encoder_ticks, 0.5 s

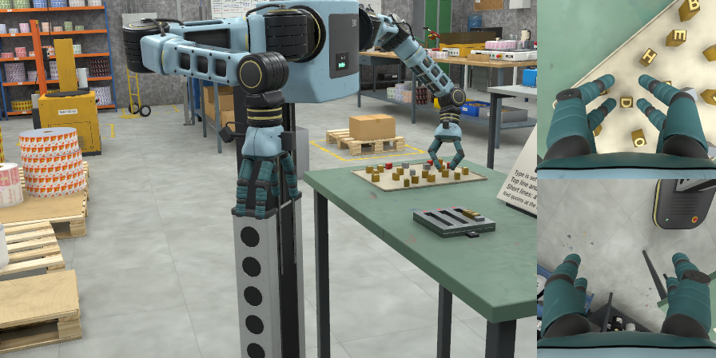R joints 91 147 -102 138 -99 82 82, 151 -480 1071, 0 0 -100, 0 100 0, 112, tips 19 -66 131, 19 66 131, -19 66 131, -19 -66 131. L joints 70 93 -121 73 139 -57 -45, 248 543 909, 2 -43 -90, -100 -6 0, 29, tips 19 23 131, 19 -23 131, -19 -22 131, -19 22 131. Torso joints 857. Base. Camera 627 -1361 1369, -46 85 -25, 88 46 -4
3080,3716,883,3614,918,2986,2979,112,19,-66,131,19,66,131,-19,66,131,-19,-66,131,2841,3107,667,2881,3626,1396,1540,29,19,23,131,19,-23,131,-19,-22,131,-19,22,131,857,0,0,2048

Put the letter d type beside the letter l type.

3079,3715,883,3615,918,2986,2979,112,19,-66,131,19,66,131,-19,66,131,-19,-66,131,2823,3077,647,2857,3665,1420,1520,26,19,20,131,19,-20,131,-19,-20,131,-19,20,131,857,0,0,2048
